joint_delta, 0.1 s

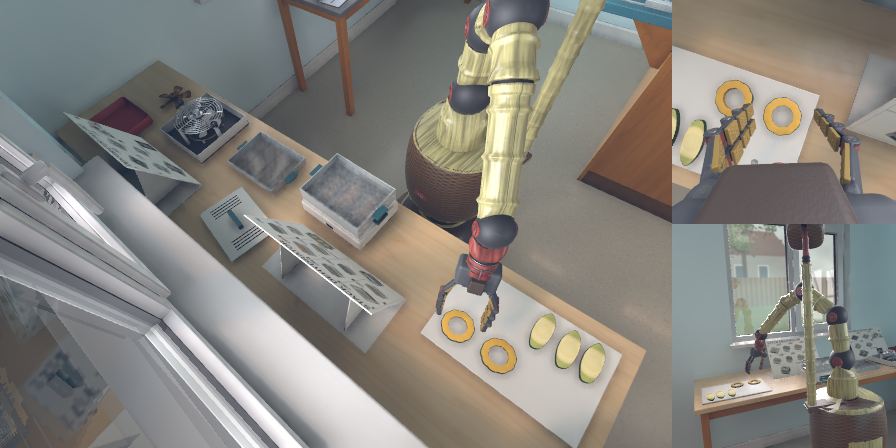R joints -42 6 35 91 -11 25 21, 523 422 845, 34 20 -92, 51 -86 0, 95. Torso joints 55. Base. Camera 851 485 1780, -25 -45 -86, -76 64 -11

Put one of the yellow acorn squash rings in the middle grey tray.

R501517521501499446483500
